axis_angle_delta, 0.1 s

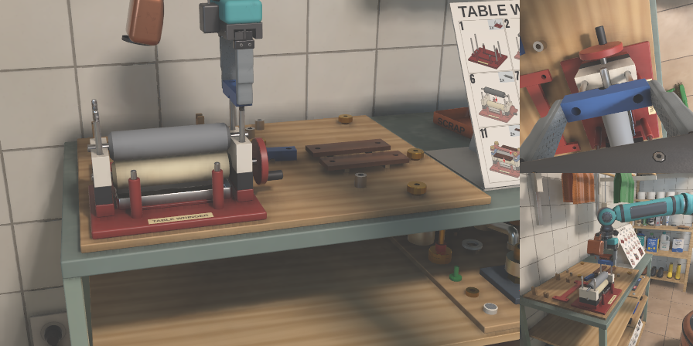R 752 309 936, -1 0 -100, -100 10 1, 83. Camera -106 592 1149, 88 -32 -35, -35 -94 -1

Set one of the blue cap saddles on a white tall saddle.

position: 0.0 0.0 -0.7; rotation: 0.45 0.46 0.77 0.2; gripper: 7.7
